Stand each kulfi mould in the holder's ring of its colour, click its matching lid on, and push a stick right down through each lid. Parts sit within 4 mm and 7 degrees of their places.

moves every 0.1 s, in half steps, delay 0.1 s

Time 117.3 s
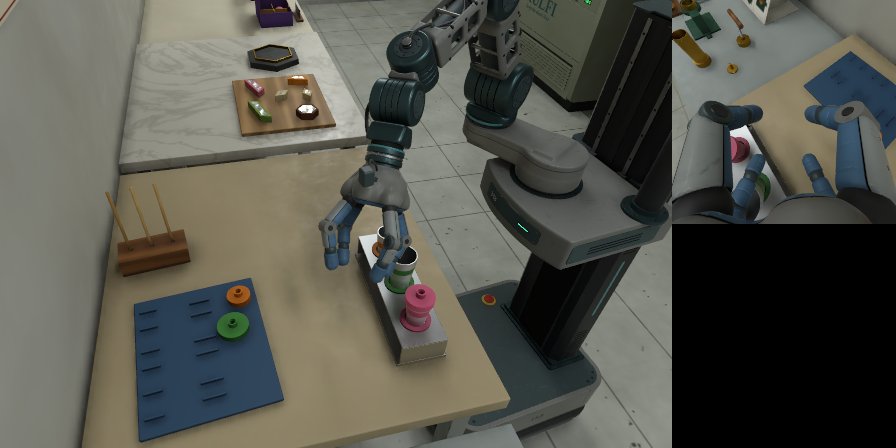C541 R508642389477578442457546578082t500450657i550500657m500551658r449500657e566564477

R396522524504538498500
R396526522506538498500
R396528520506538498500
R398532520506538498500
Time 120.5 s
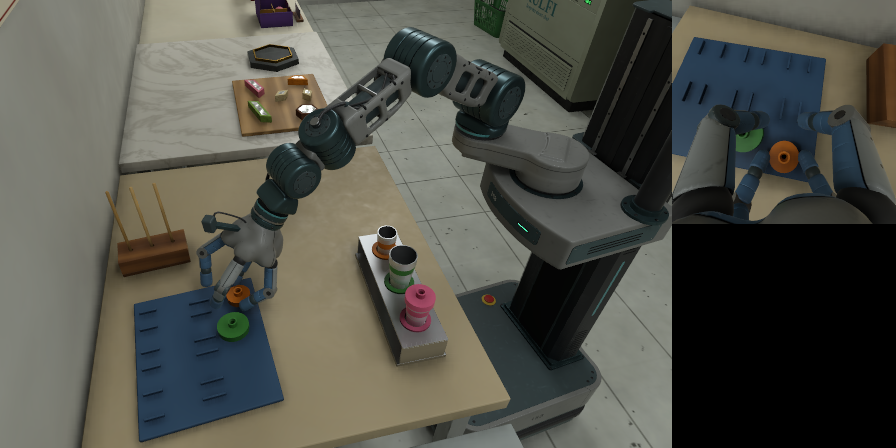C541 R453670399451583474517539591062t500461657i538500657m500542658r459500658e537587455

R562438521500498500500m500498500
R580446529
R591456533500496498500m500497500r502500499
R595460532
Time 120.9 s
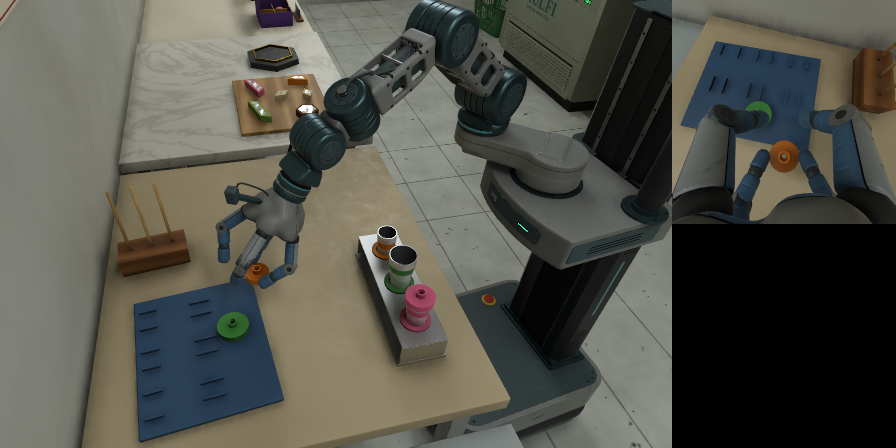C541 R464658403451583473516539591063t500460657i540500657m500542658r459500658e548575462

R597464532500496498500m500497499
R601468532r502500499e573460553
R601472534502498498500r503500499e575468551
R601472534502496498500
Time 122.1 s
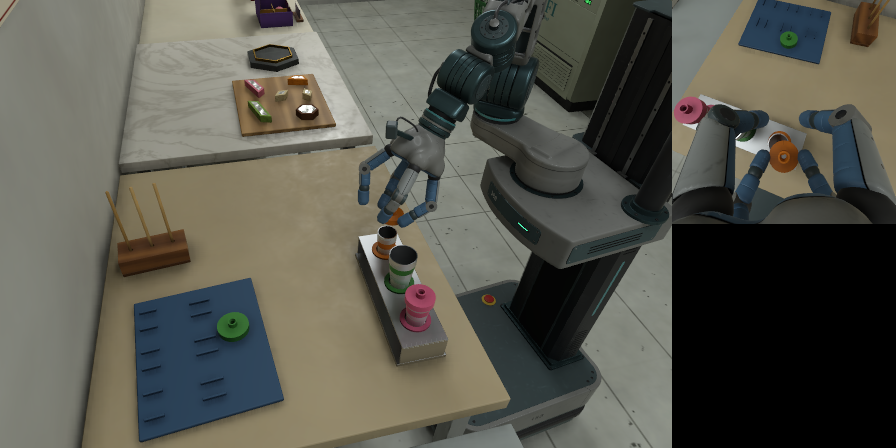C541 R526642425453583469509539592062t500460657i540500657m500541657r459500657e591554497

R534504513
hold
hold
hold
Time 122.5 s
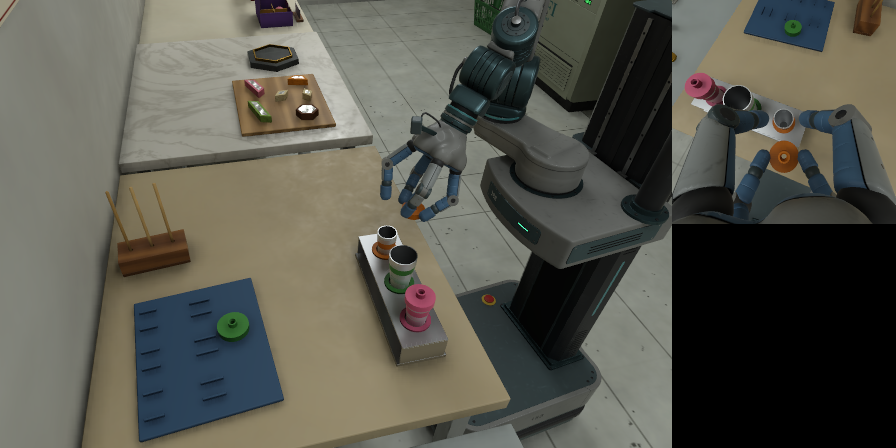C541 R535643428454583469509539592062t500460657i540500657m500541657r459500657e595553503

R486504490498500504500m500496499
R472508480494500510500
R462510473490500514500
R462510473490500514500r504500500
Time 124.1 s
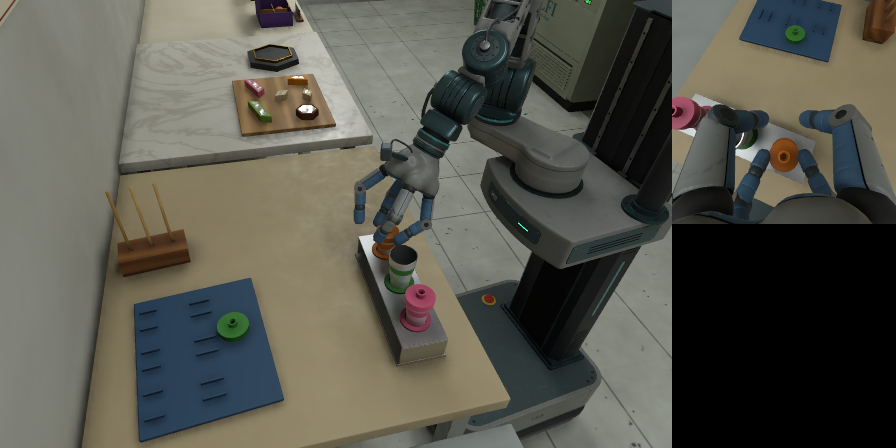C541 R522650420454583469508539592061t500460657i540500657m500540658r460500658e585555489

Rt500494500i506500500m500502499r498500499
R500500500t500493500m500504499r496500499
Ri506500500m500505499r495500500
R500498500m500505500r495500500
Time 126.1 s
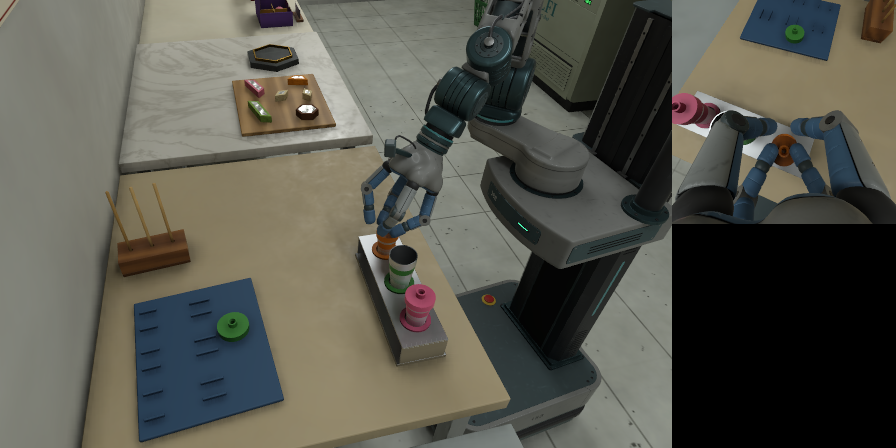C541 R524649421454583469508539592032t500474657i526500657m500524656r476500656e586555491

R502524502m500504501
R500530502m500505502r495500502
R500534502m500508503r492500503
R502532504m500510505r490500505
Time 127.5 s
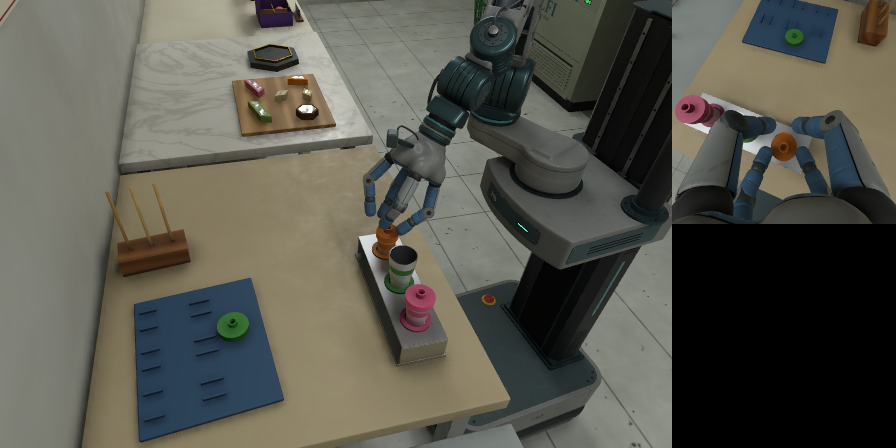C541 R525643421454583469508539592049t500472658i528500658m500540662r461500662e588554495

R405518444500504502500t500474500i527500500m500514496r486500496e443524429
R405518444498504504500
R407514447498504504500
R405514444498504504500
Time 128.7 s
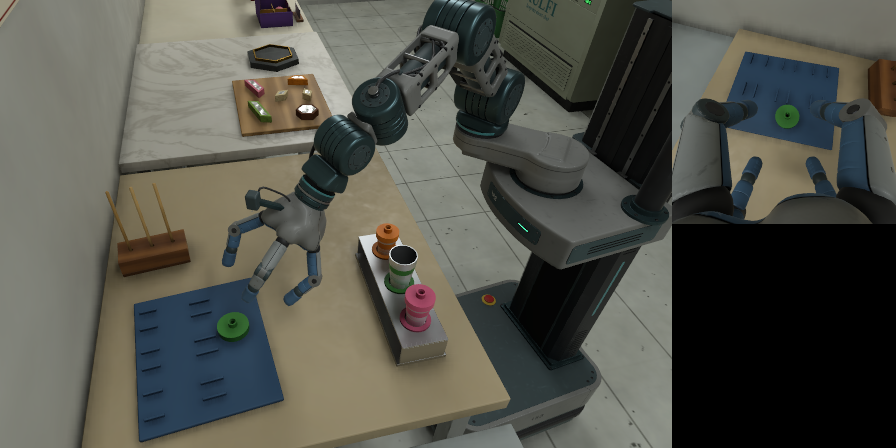C541 R468653389449581471514541590099t500441658i559500658m500559658r441500657e550576455

R439526469
R460516479498502502500
R480506492
hold
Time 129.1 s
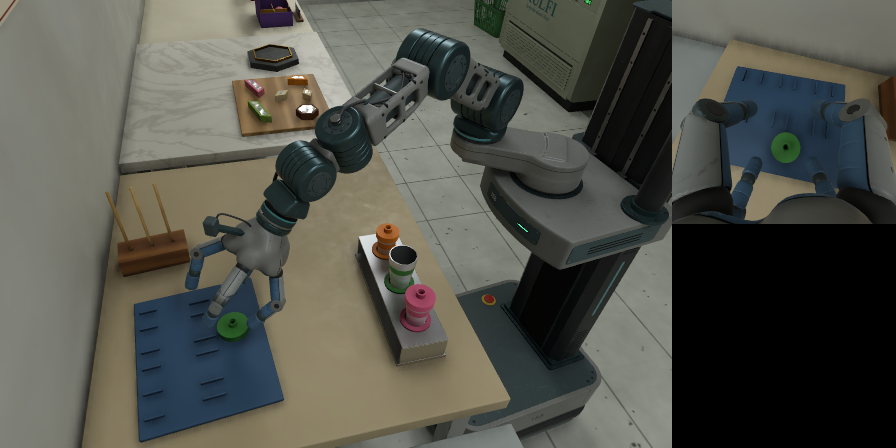C541 R455658382447580471515542589099t500441658i559500658m500559658r441500657e540585447

hold
hold
R496512498500500502500
R490524496498500502500
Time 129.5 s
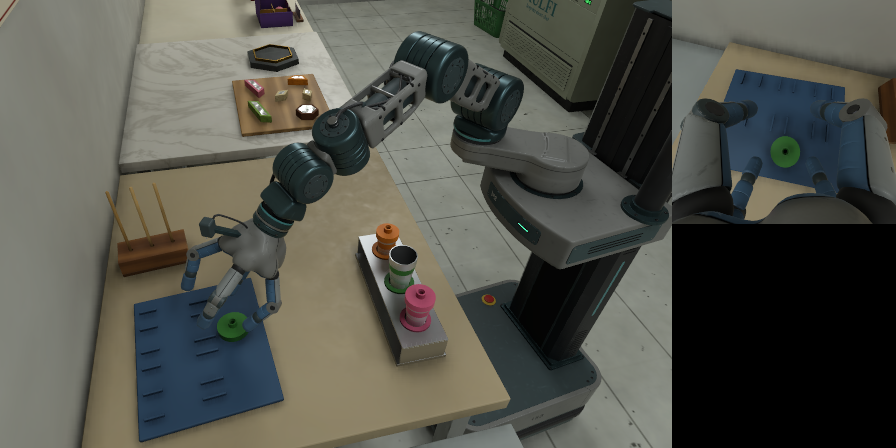C541 R454658382447580471515543589099t500441658i559500658m500559658r441500657e540585447

R488536496
R490540498
R494536500500500502500
R496528500t500506500i494500500m500494500r505500500
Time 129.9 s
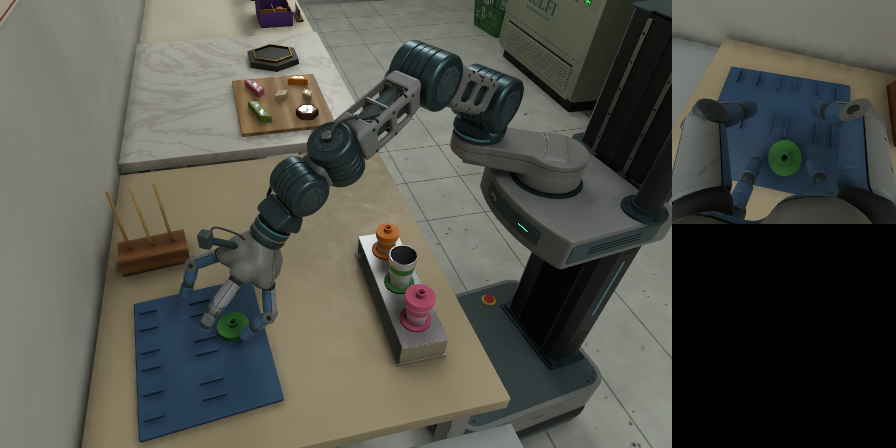C541 R452665381446579470515543589099t500441658i559500658m500559658r441500657e538589445

R500518500t500510500i490500500m500490500
R500510500t500505500i495500500m500495500r505500500
R500506500t500505500i495500500m500495500r505500500
R500506502i497500500m500497500r505500500
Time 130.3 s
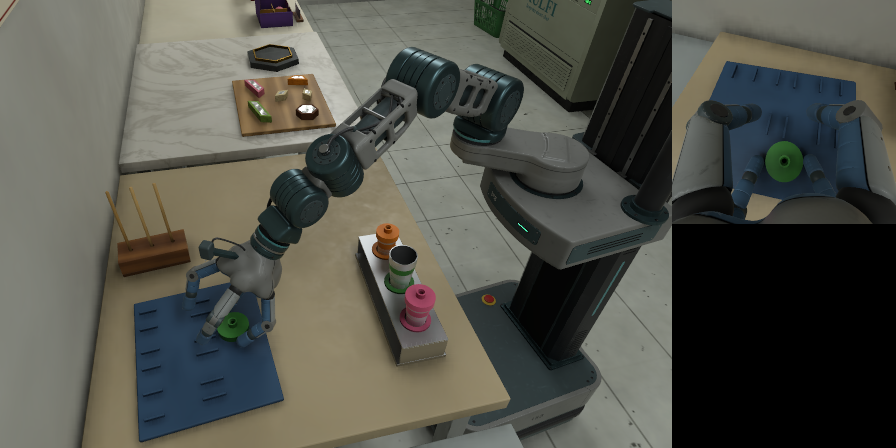C541 R451669381446578470514544589085t500449658i552500658m500552658r446500657e537591444

Rr502500500
R500504500t500507499i489500498m500489498r509500499
Rt500511497i483500496m500483496r516500497
Rt500499500i501500500m500499500r502500500
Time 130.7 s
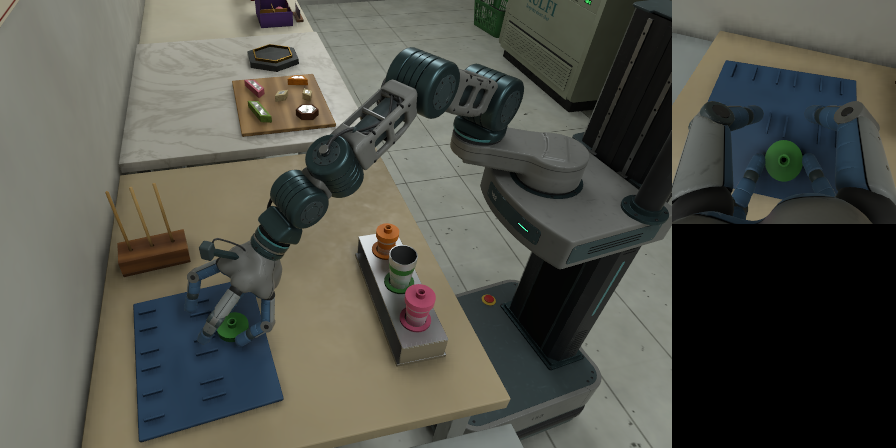C541 R452670381446578470514544589079t500452658i548500658m500550658r450500657e537591444

hold
Rr501500501
hold
R502494500
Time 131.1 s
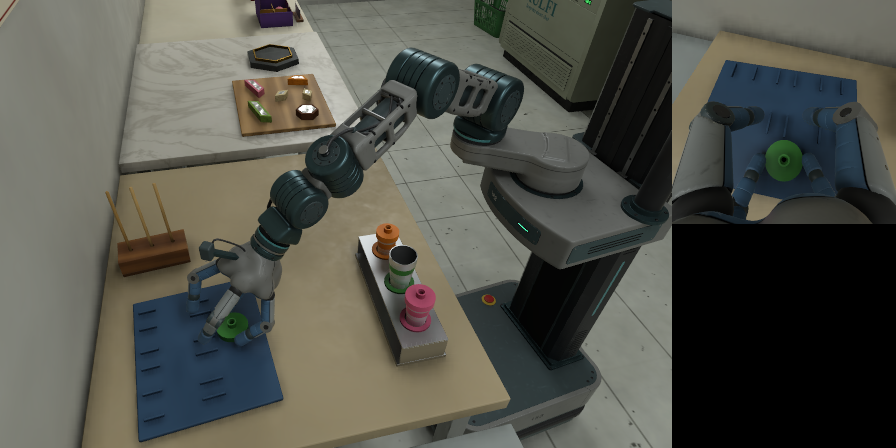C541 R451670381446578470514544589079t500452657i547500657m500550658r450500657e537591444

R506476502r502500500
R520456508500498500500m500498500
R546446515500496500500r503500500
R572446521500494500500m500497500
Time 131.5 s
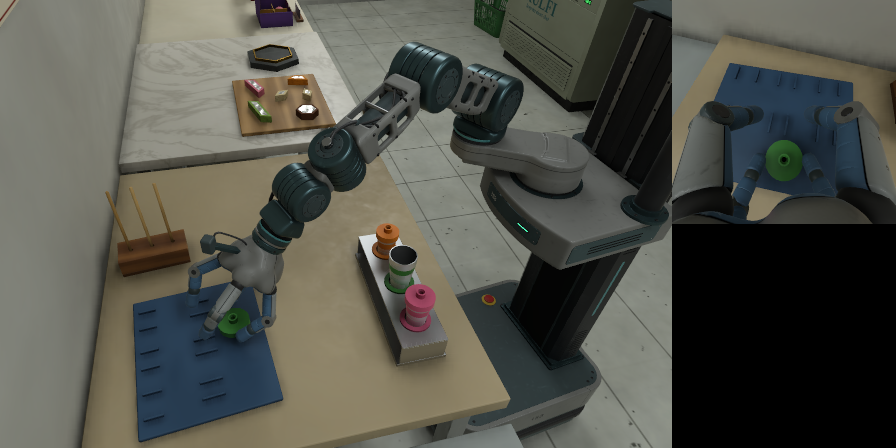C541 R453665382446579470514544589080t500451658i549500657m500550658r450500658e539588446

R592454527500494500500r504500499
R601460530500494500500e569446553
R601460530500492498500m500496499
R601456530500490498500
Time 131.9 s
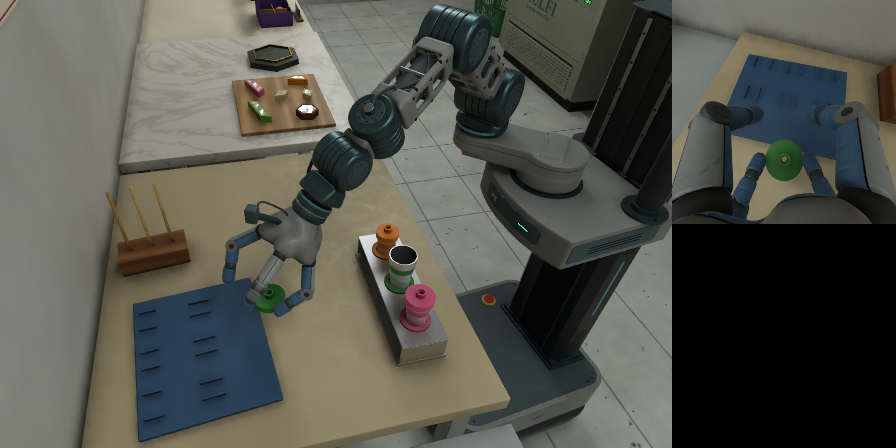C541 R471655387446578467510544589080t500451658i549500657m500550658r451500658e552576456

R599454530502490498500
R599452530502492498500m500496499
R597452530502492498500
R597454530500490498500r504500499
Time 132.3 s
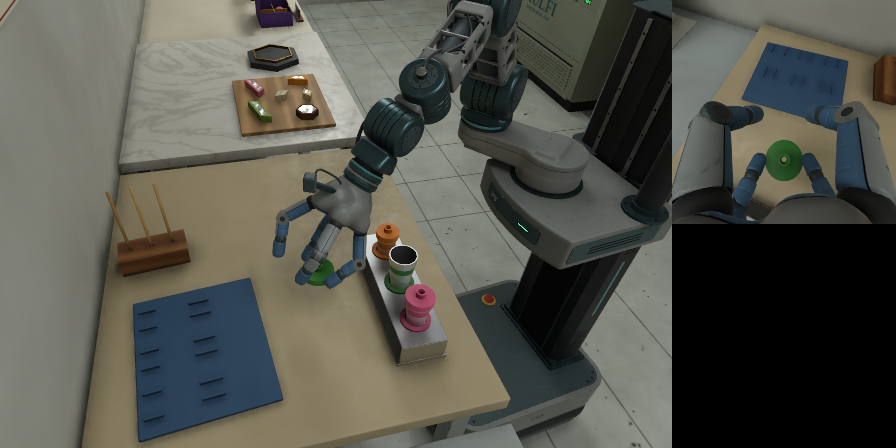C541 R492646394449578464504544590080t500451658i549500657m500550658r451500658e566565468

R599458532500488498500m500496499
R601464534502488498500
R605472532502490498500m500495500
R603484530502490498500
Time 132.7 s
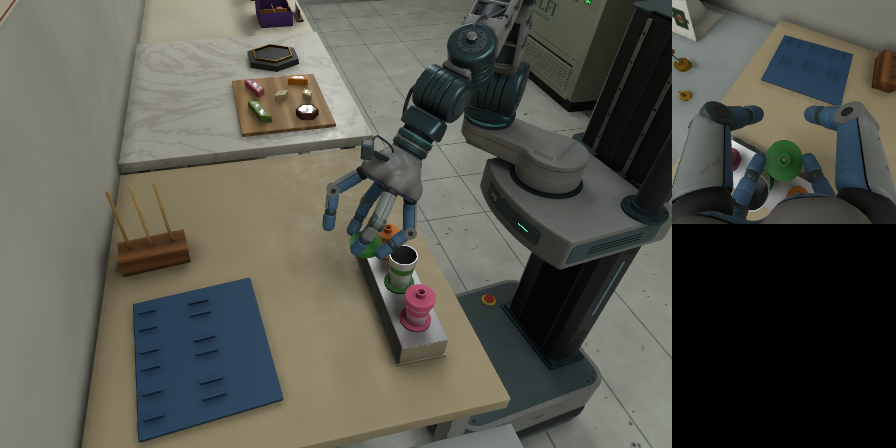C541 R513637401452578460497544590079t500451658i549500657m500549657r451500657e579557482

R599496530500490500500e551488555
R582506527500492500500r505500500e543494545
R562510519502494498500m500495499
R536508509502496498500
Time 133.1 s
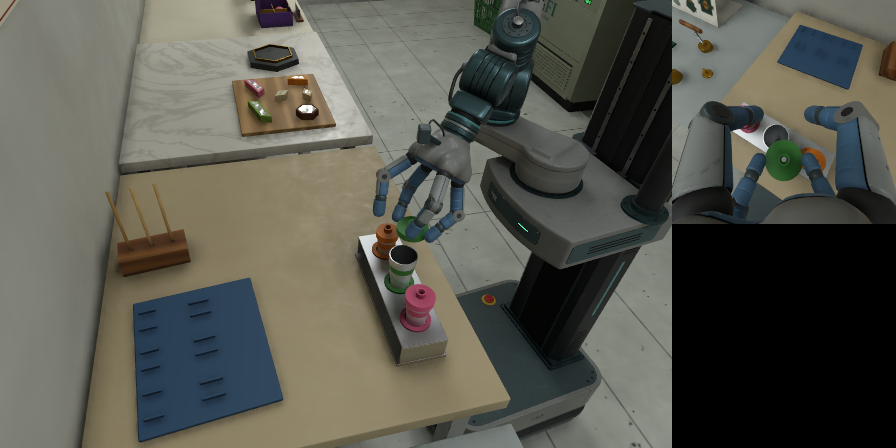C541 R533635408454578457491544589079t500451658i549500657m500549658r451500657e590554494

R514504504
R506500502
hold
Rr506500499
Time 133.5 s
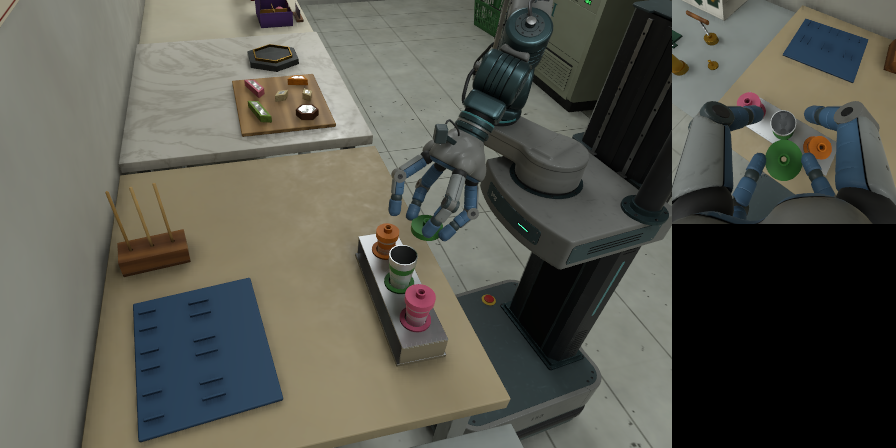C541 R538636409455578457490544589079t500451658i549500657m500549658r450500658e591554497

R498500500
R490502490496498502500
R478506478492498508500
R467508469490500512500
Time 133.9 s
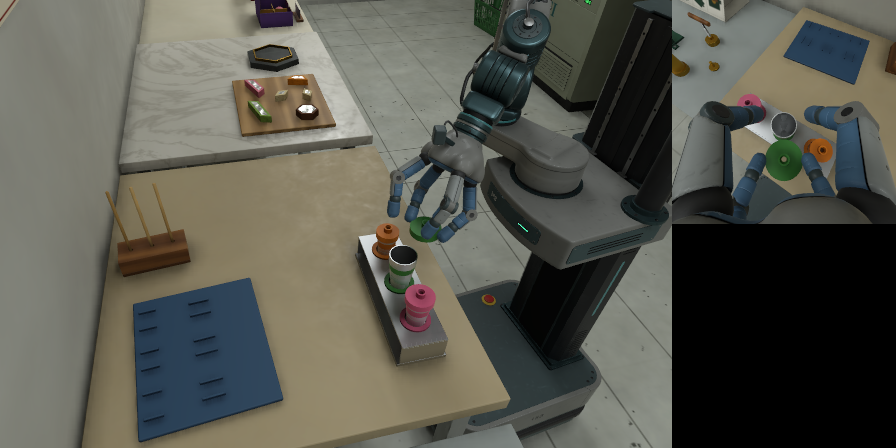C541 R537636408455577455488545589079t500451658i549500657m500549658r451500658e591554496

R465508465488500512500r506500499
R472508470488500510500
R480510478490500508500
R486512484494500506500
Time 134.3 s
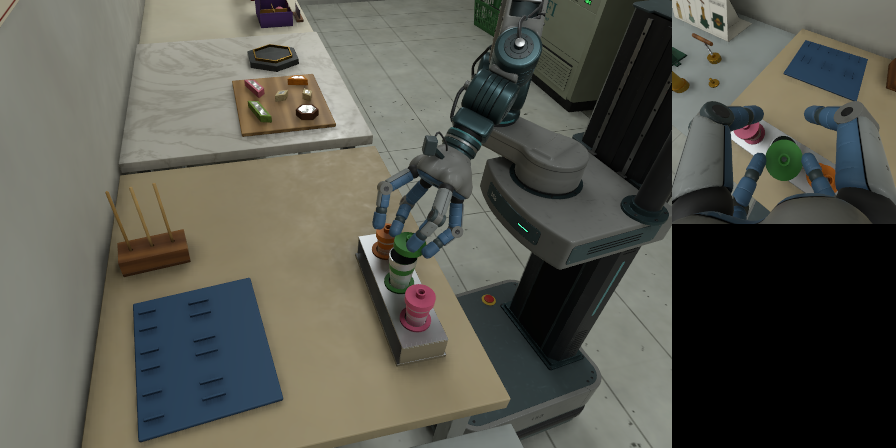C541 R530638401449570449485551585079t500451658i549500657m500549658r451500658e588555490

R488512488498500502500r506500499
R490514492506500494500
R492514494514500486500
R494512494516500484500m500494499
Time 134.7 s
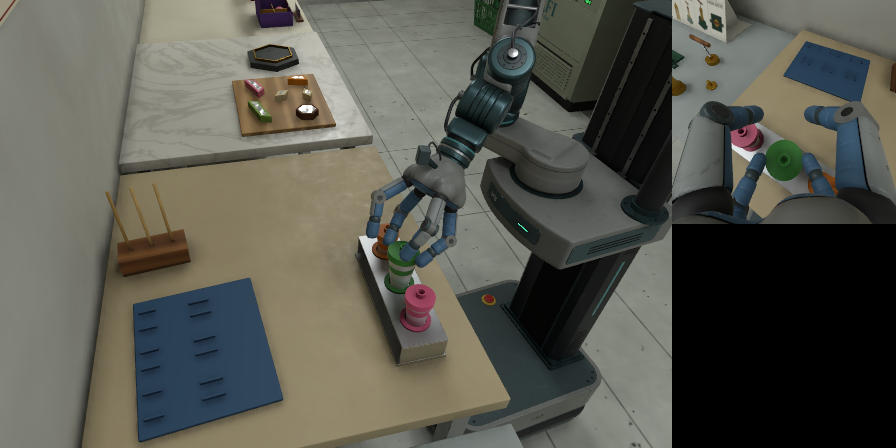C541 R528641399450571450486550586079t500451658i549500657m500549658r451500658e586556486

R496508494514500488500
R500504498508500494500
Rr507500499
hold
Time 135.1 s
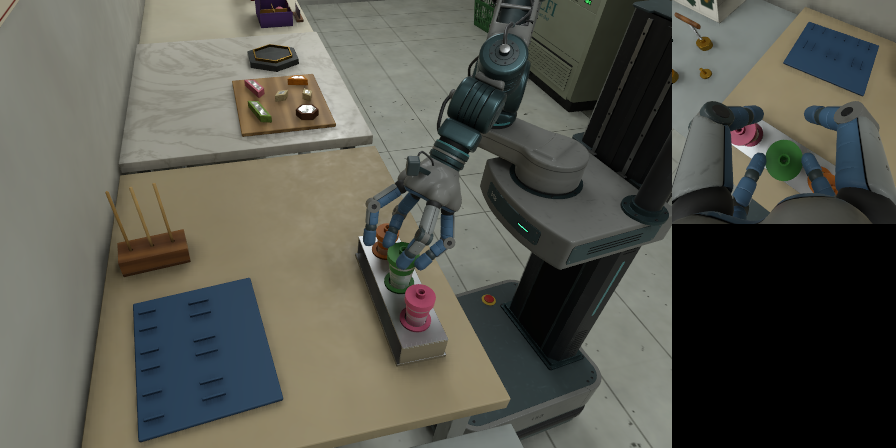C541 R527643398456578457489543589079t500451658i549500657m500549658r451500657e583557483

R500502500
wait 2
Rt500494500i506500500m500501499r499500499
R500500500m500502499r498500499
R500498500m500503499r497500499
R500496500i503500500m500503500r497500500
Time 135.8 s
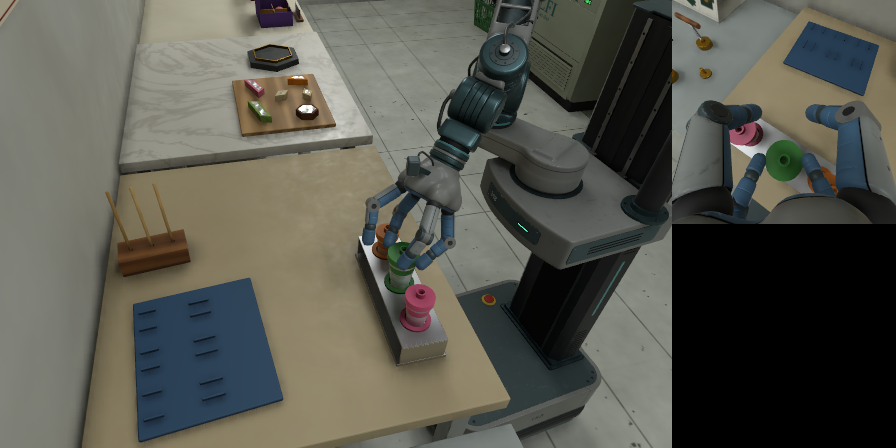C541 R527643398456578457489543589084t500447658i552500657m500550657r450500657e583557483

R500492500m500504500r497500500
R498488500t500506500i494500500m500494500r506500500
R498486500t500512500i488500500m500489501r511500501
R500488500t500512500i488500500r511500501
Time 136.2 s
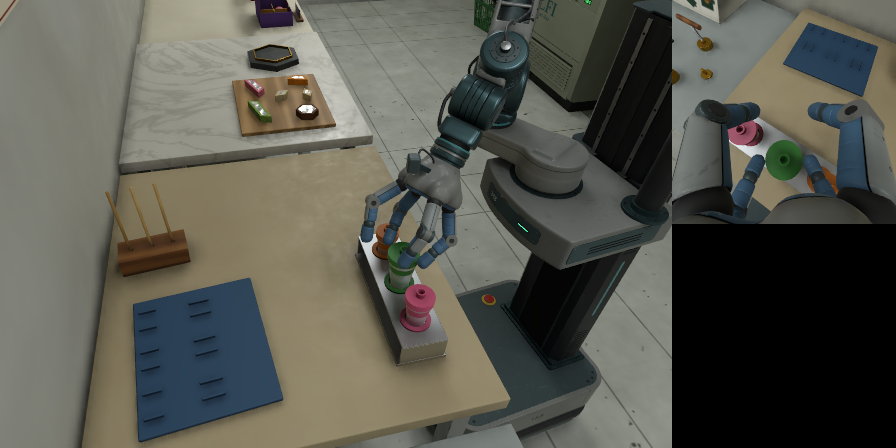C541 R527641398456578457489543589088t500446658i554500657m500553657r448500657e583556483

R502494500t500512500i488500500m500489501r511500501
R502500502t500503499i496500499m500497499r503500499
R502504504t500510497i485500496m500485496r515500496
R504504504t500504500i495500500m500495500r504500500
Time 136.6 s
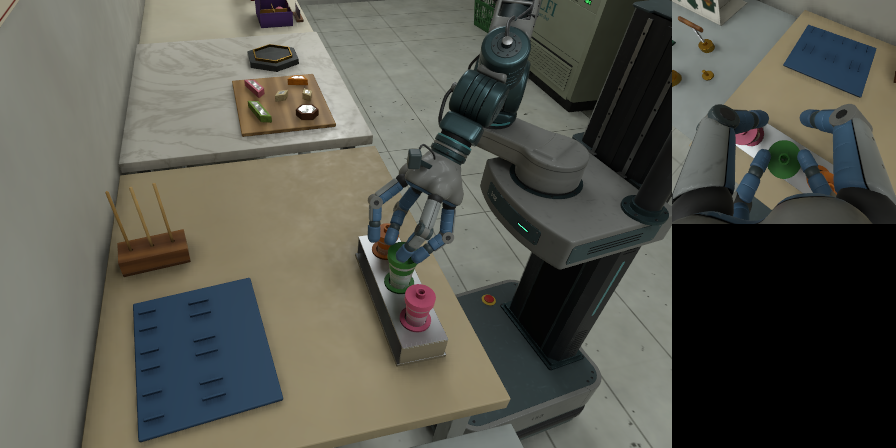C541 R527640398456578456489543589061t500460658i541500657m500540658r460500658e584556484

R504504502m500497501
R504504502t500502500i496500500m500497500r504500500
R502504504t500511496i483500494m500483494r518500494
R502504504t500500501i501500500m500501500r499500500
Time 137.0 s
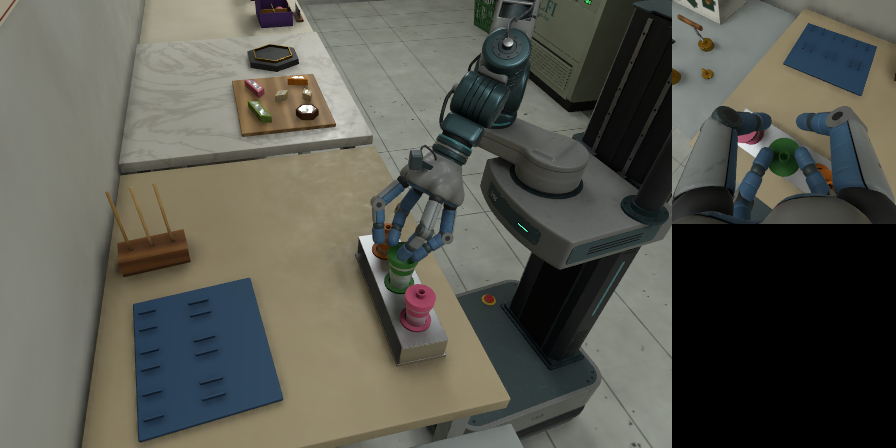C541 R528641399456578456489544589051t500465657i535500657m500534657r466500657e584556484

R502510502t500497502i505500502
R502514500
R500518500
R500522502t500499500m500505502r495500502
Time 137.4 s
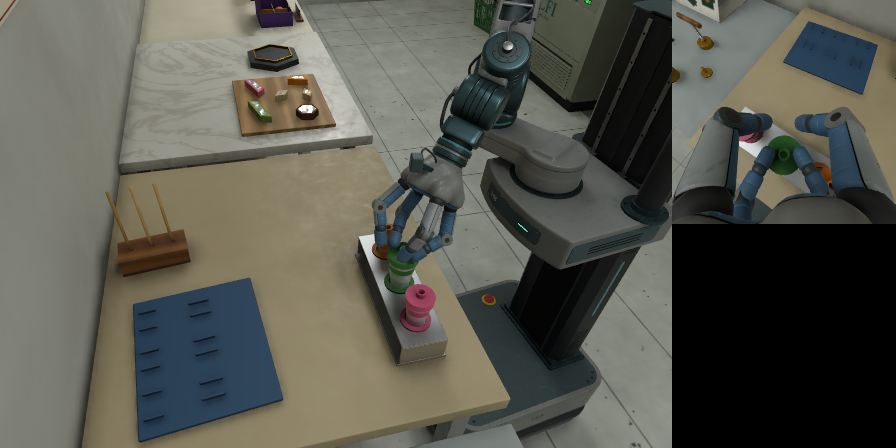C541 R528642399455578456489544589047t500465658i534500657m500531656r469500656e584556484

R500528502m500506502r494500502
R500532502502500498500m500508503r492500503
R500532502m500510504r490500504
Rm500514505r486500505
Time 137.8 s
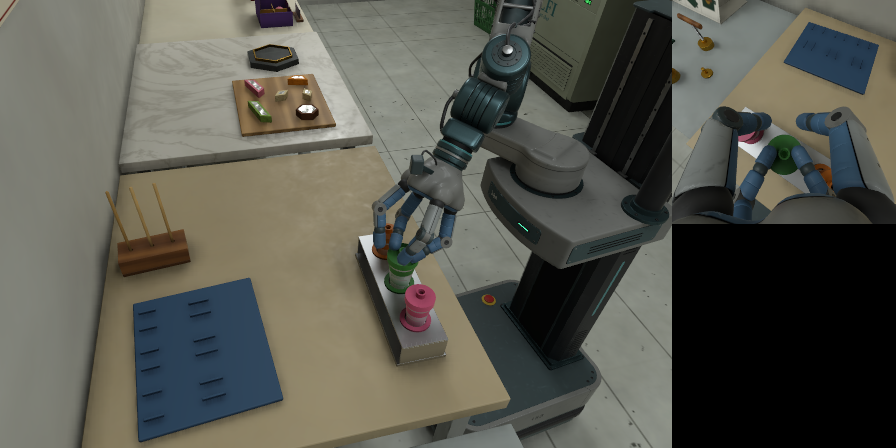C541 R528643399455577455489545589043t500464658i535500658m500527654r473500654e584556483

Rm500517506r483500506
R500528504m500519506r481500506
R500524504m500521507r479500507
R500508504m500523507r477500507
R500488506m500525507r475500507
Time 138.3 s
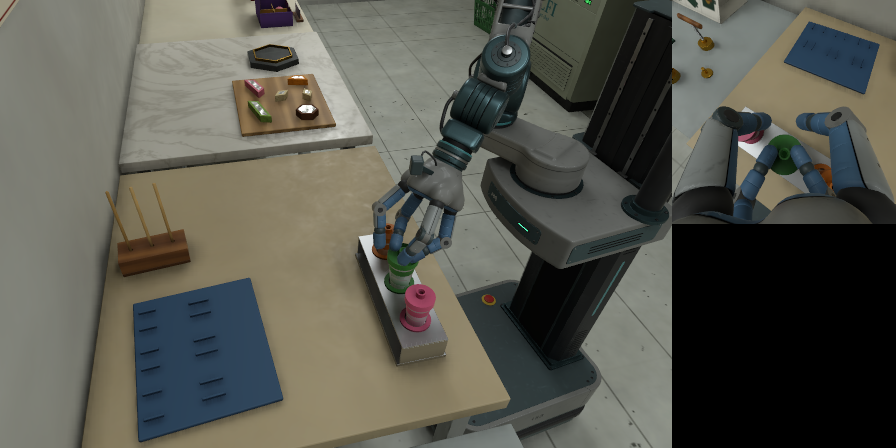C541 R529643399455578456489545589043t500464658i535500658m500526654r474500654e584556483

R504460514m500526506r475500506
R504440524500502500500t500506500i494500500m500503503r496500503
R468448531498508502500t500505500i497500500m500490498r510500498
R425478533498514504500t500506497i490500496m500477493r523500493
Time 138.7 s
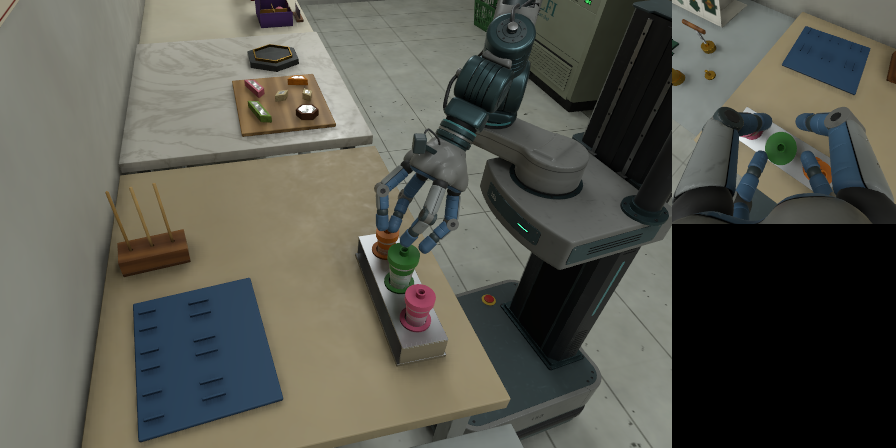C541 R529634403455578456490544589059t500467658i533500658m500545661r455500661e586555489

R398500532498516504500t500505500i495500500m500487497r514500497
R394502530498518504500m500492499r508500499
R396502532498518504500m500497501r503500501
R396502530498516504500t500504500i497500500m500496500r504500500
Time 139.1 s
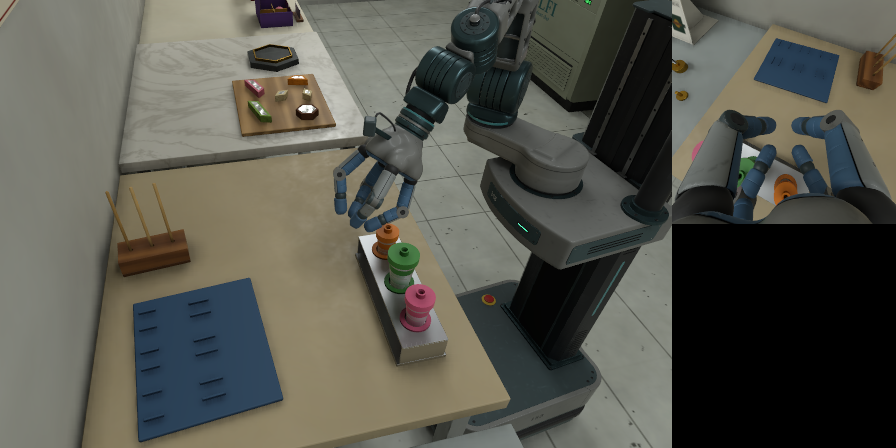C541 R508633409448577462500545589037t500473657i527500657m500529657r472500657e582556488

R396502532498516504500t500502499i498500499m500498499r503500499
R398502532498516506500t500510496i485500494m500485494r515500494
R398502530498518506500t500501500i498500500m500497500r502500500
R398502530496518504500t500505498i493500497m500492497r508500497e450526481
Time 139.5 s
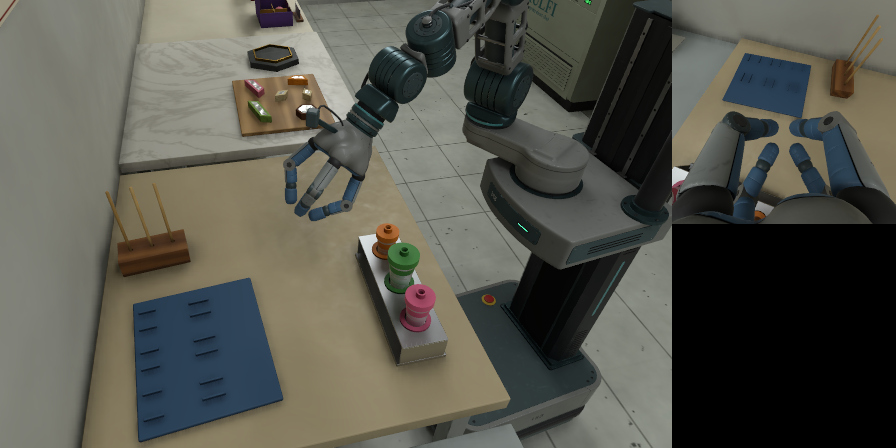C541 R485633416442575467509546588023t500479655i520500655m500521655r480500655e573558484

R396502530496516504500t500496502i506500503m500505503r495500503e450528485
R399502534498516506500i504500502m500504502e448526483
R398502530498516506500t500497502e444530481
R396502528498518506500
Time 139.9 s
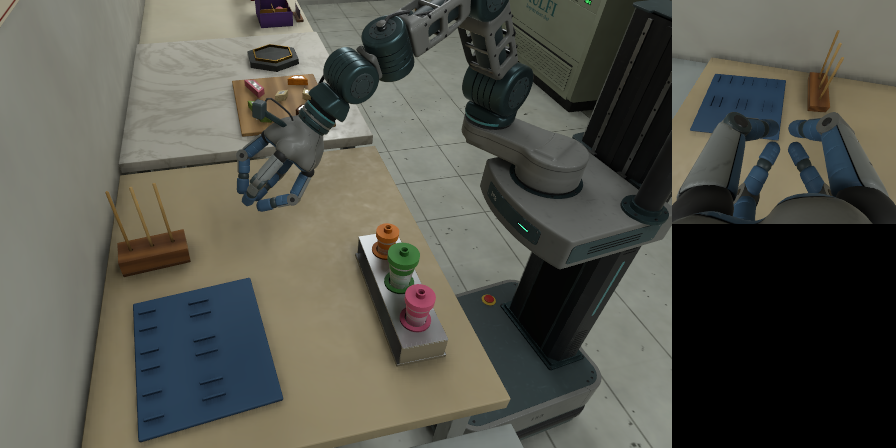C541 R463634422436573473519548586027t500477657i522500657m500522657r478500657e562564480

R396502530498518506500
R398502530498516506500
R404502528498514504500
R414500525496514504500
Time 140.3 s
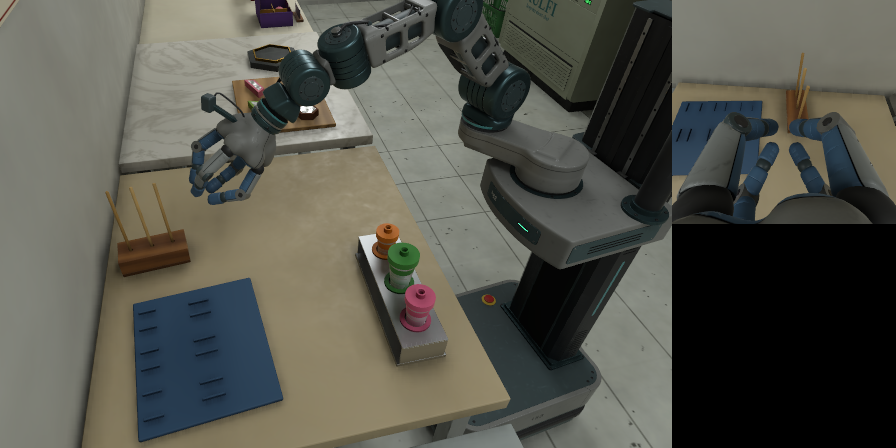C541 R441634429432570481528550582028t500476658i523500657m500523657r477500658e549571475

R434500517498512504500
R456500511498508504500
R480498504
hold
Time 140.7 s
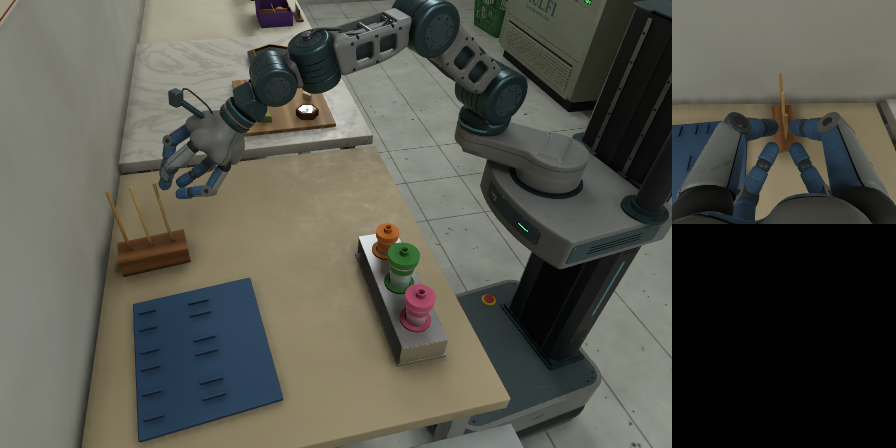C541 R428634433429569484533551579028t500476658i523500657m500523657r477500658e540576472

hold
hold
R490506496
R480510496502502502500
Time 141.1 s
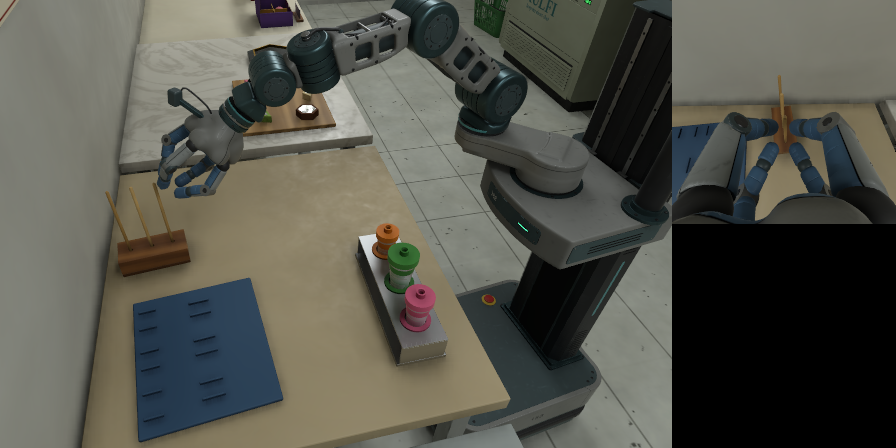C541 R428634433429569484532552579028t500476658i523500657m500523657r477500658e539577472

R474514494
R476516494
R478514496
R482514496t500505500i496500500m500496500r505500500
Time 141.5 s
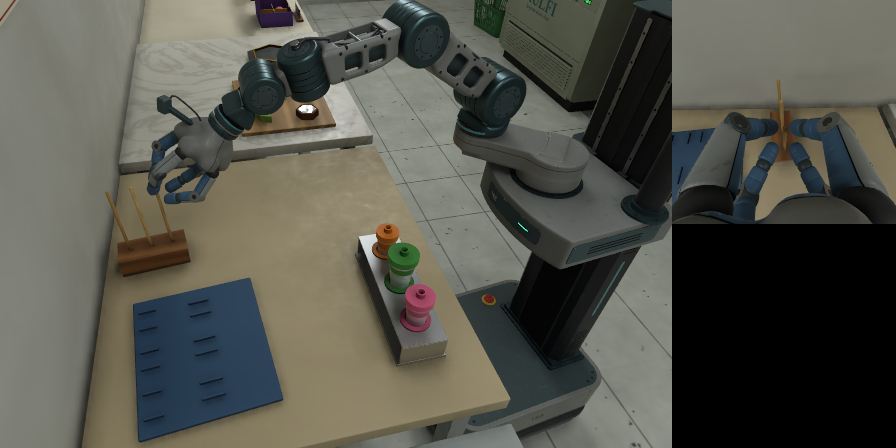C541 R423637431428568486533551579028t500476658i523500657m500523657r477500658e535580469

R488508496
R494502500t500505500m500496500r505500500
R498498500t500505500i496500500m500496500r505500500
Rt500505500i496500500m500496500r505500500
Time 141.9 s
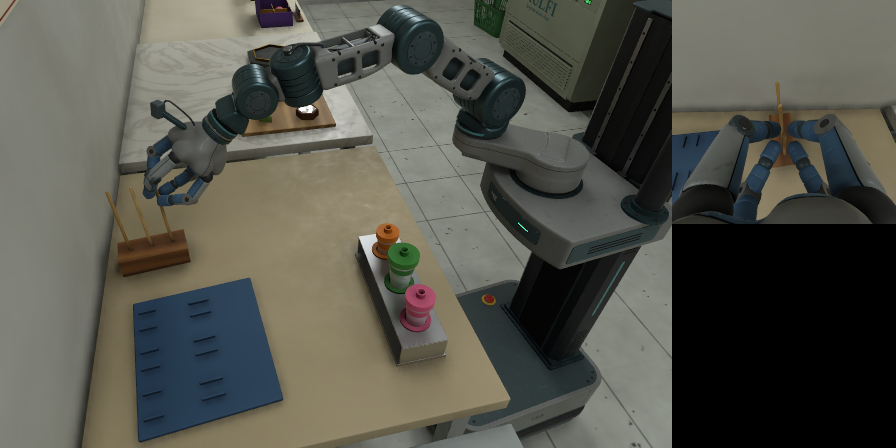C541 R421639431428568486533551579019t500482658i520500657m500520657r482500658e533582468

Rt500505500i496500500m500496500r505500500
Rt500505500i496500500m500495500r505500500
R500500500t500505500i496500500m500496500r505500500
Rt500506500i496500500m500495500r505500500
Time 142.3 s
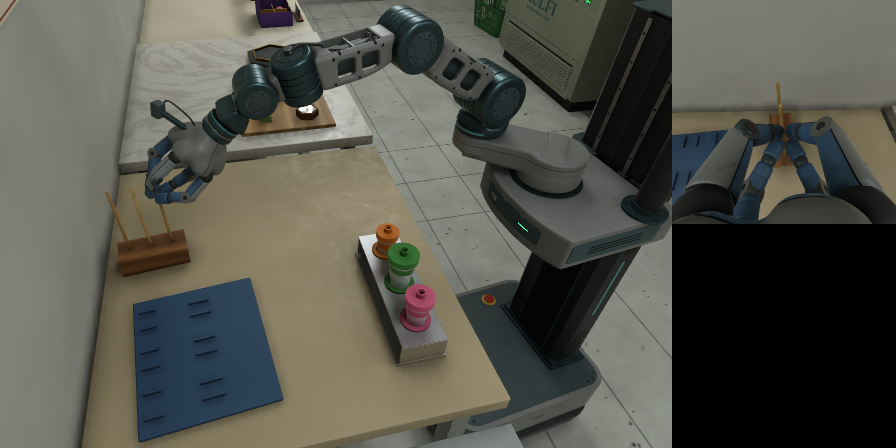C541 R421639431428568486533551579009t500487658i515500657m500515657r487500658e533582468

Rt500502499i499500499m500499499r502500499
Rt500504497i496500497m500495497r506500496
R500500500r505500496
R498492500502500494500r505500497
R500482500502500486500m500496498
